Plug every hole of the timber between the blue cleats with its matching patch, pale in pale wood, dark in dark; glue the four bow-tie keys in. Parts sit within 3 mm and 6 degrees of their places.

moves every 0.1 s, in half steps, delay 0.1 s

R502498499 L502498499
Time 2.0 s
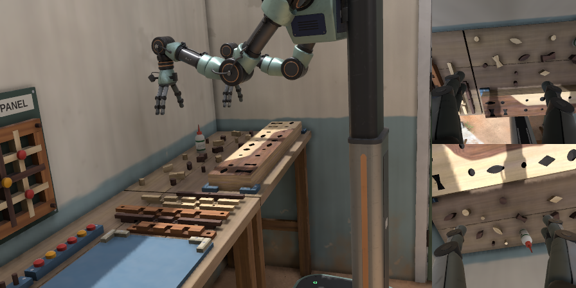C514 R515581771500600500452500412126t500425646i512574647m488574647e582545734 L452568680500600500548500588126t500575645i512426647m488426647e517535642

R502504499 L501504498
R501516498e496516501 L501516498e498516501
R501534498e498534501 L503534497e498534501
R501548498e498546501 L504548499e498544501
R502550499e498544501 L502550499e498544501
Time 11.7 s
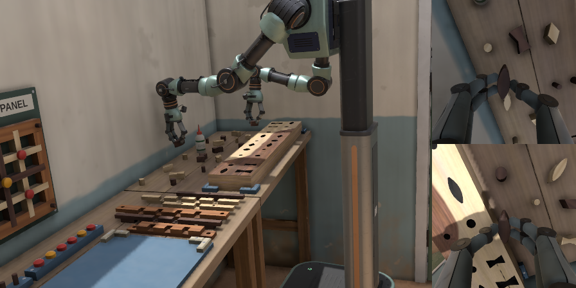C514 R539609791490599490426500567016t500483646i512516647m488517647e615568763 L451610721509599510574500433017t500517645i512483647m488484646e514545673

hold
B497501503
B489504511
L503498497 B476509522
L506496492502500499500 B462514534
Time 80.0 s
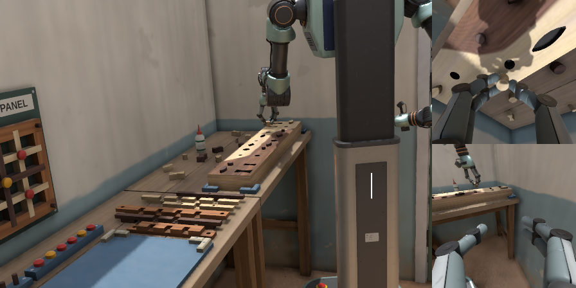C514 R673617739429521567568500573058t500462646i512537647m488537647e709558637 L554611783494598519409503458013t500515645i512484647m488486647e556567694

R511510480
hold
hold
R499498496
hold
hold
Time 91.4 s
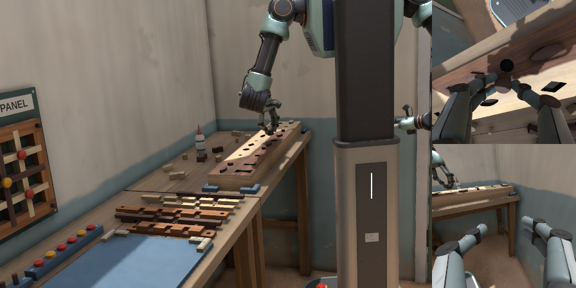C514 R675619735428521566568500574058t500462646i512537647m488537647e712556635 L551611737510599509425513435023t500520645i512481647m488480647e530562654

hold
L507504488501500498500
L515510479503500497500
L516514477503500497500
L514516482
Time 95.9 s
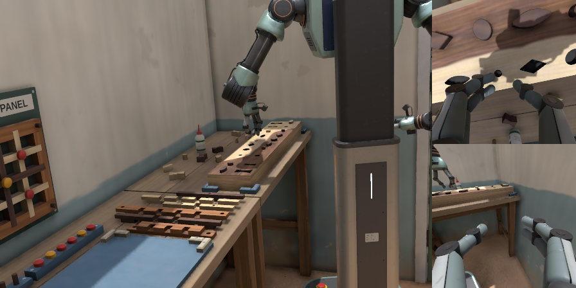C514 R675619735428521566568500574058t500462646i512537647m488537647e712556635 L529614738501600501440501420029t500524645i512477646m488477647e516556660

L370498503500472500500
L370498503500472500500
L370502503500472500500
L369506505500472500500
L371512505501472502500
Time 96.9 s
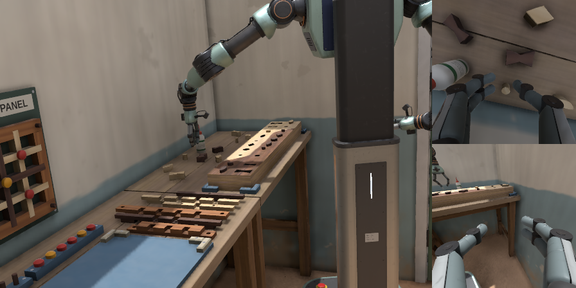C514 R675619735428521566568500574058t500462646i512537647m488537647e712556635 L463618741501600501485501401029t500524645i512478646m488477647e492531671

L448508500499490502500
L477504498501496502500
L495500497501498502500
hold
hold
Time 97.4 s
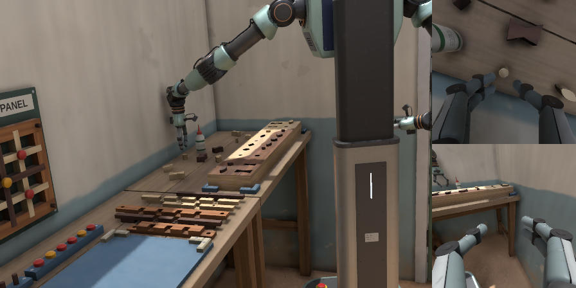C514 R675619735428521566568500574058t500462646i512537647m488537647e712556635 L453620741500600501493501400029t500524645i512478646m488477647e495534679

L502498499
hold
L502506499
L505524496
L507538496
L507542496
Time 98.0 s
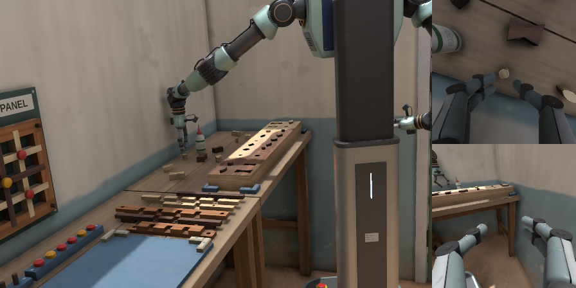C514 R675619735428521566568500574058t500462646i512537647m488537647e712556635 L453623741500600501493501400029t500524645i512478646m488477647e496536680

L506536498t500495500i500505500m500506500
L504526499
L501514498m500506500
Lt500495500i500505500m500506500
Lt500495500i500505500m500506500
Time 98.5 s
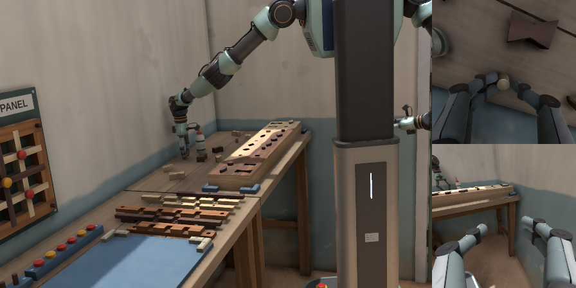C514 R675619735428521566568500574058t500462646i512537647m488537647e712556635 L454631741500600500493500400020t500519645i512482646m488483647e500540685

Lm500506500
L504494499t500501500i500502500m500501499
L511486501t500496498i500502499m500504498
L529474507t500493497i500504498m500505497
L558462513499500498500m500505498
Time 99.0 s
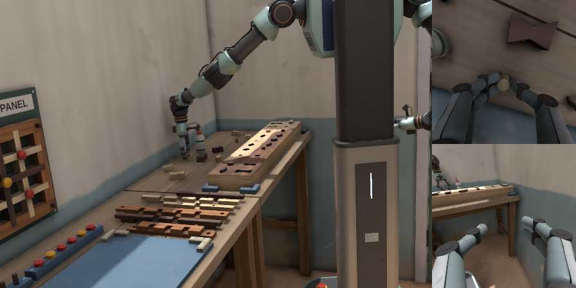C514 R675619735428521566568500574058t500462646i512537647m488537647e712556635 L455630741500600501493501400016t500518646i512485647m488486647e500540683

L588456519499500496500i500503499
L610456524499500496500
L622456529499500496500
L621456533501500496500
L622458537500500494500
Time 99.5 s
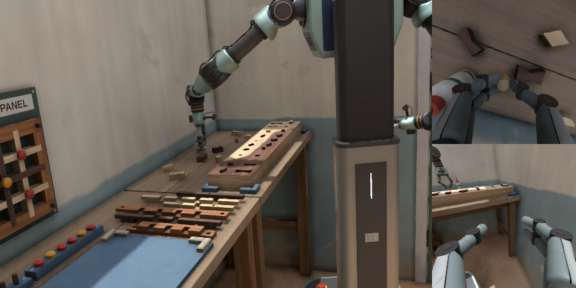C514 R675619735428521566568500574058t500462646i512537647m488537647e712556635 L477620746502600500493500400014t500516645i512485646m488486647e497538674

L623460541
L620464544498500494500
L621472548
L620482550501500496500
L617490555501500496500
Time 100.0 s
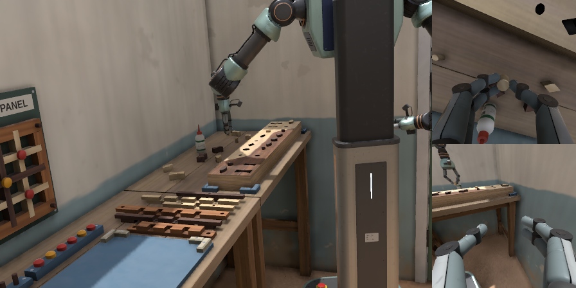C514 R675619735428521566568500574058t500462646i512537647m488537647e712556635 L508611757505600499493500400014t500516645i512485646m488486647e508549678

L616496559500500494500
L618498565
L612498569499500496500
L608498570499500496500
L610498575501500496500
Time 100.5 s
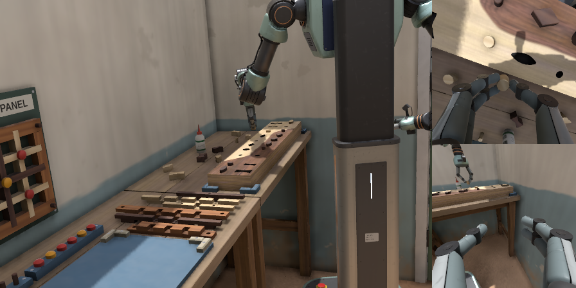C514 R675619735428521566568500574058t500462646i512537647m488537647e712556635 L538610773509600499493500400014t500516645i512485646m488486647e535561695

L606498577501500496500
L600498576
L598498577501500498500
L583498566501500498500
L558498546501500498500
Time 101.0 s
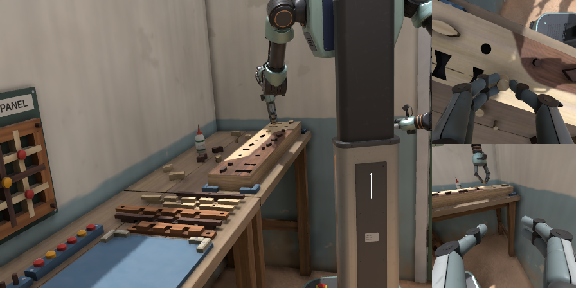C514 R675619735428521566568500574058t500462646i512537647m488537647e712556635 L565610794513599499493500400014t500516645i512485646m488486647e558556715

L532498524
hold
hold
L497498497
hold
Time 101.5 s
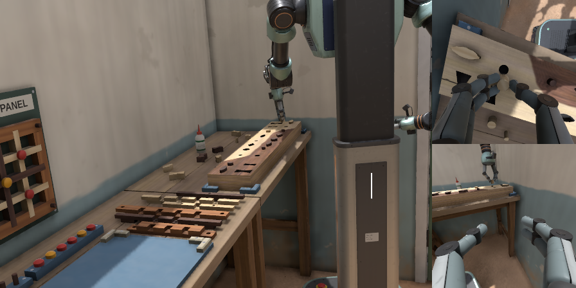C514 R675619735428521566568500574058t500462646i512537647m488537647e712556635 L574610800513599499493500400014t500516645i512485646m488486647e564551721

hold
L515512496501500498500
L528526494503500497500
L525526493
L510514497
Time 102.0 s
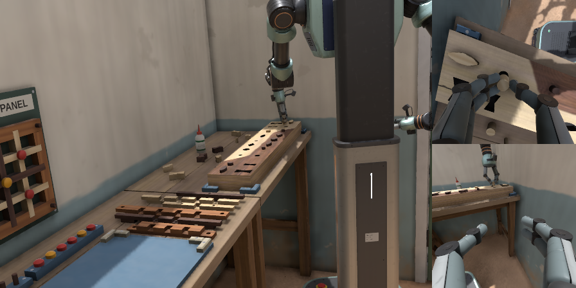C514 R675619735428521566568500574058t500462646i512537647m488537647e712556635 L578614800515599500493501400014t500516645i512485646m488486647e565552721

L499510498
L498510499
L494506500
L494502500
L493500498501500504500
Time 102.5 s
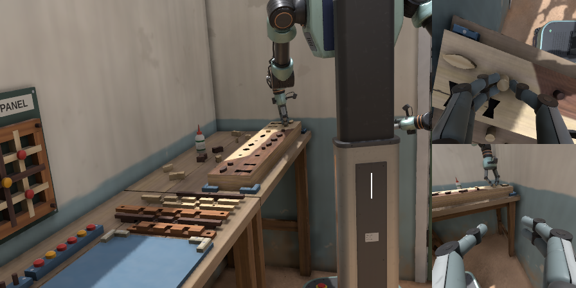C514 R675619735428521566568500574058t500462646i512537647m488537647e712556635 L578617800515599500493501400014t500516645i512485646m488486647e566552721

L495500497501500510500
L501502498501500518500
L506504498502500522500i500505498m500504499
L508508498502500516500t500497499i500504499m500502500
L503508497
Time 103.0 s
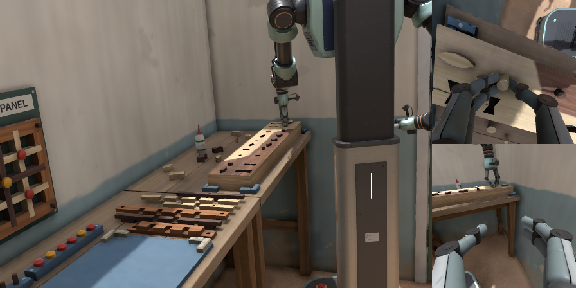C514 R675619735428521566568500574058t500462646i512537647m488537647e712556635 L578618800502600501493502400014t500516645i512485646m488486647e569552720

hold
L499502498
L499500498
hold
Li500503499
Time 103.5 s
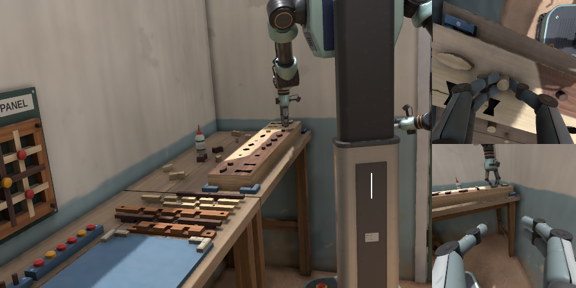C514 R675619735428521566568500574058t500462646i512537647m488537647e712556635 L578619800501600502493502400014t500516645i512485647m488486647e571552720

Lt500499500i500501500m500501500
L499502498t500501500i500499500m500499500
L499500498t500502500i500498500m500498500
L499496498t500504500i500496500m500496500
L500484500i500497500
L499474504t500502500i500498500m500496500
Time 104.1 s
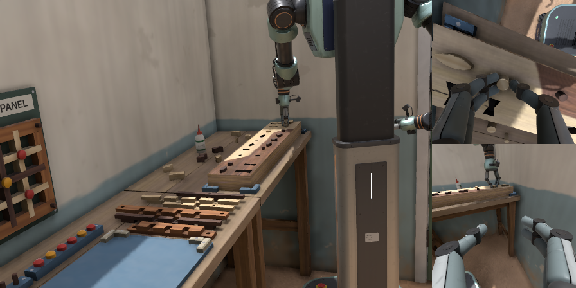C514 R675619735428521566568500574058t500462646i512537647m488537647e712556635 L578619800501600502493502400018t500518645i512482647m488485647e571552720

L501476518m500497500
L502488531
L501504525
L499514511
L498512499
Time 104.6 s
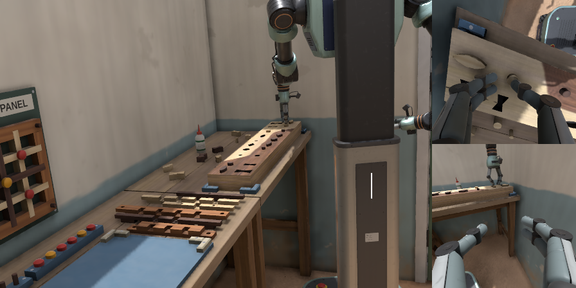C514 R675619735428521566568500574058t500462646i512537647m488537647e712556635 L579616805501600501493502400022t500520645i512481647m488481647e571547726

L499508496500500500500
Lt500501501
hold
L497506497t500502502
L493498491t500502502
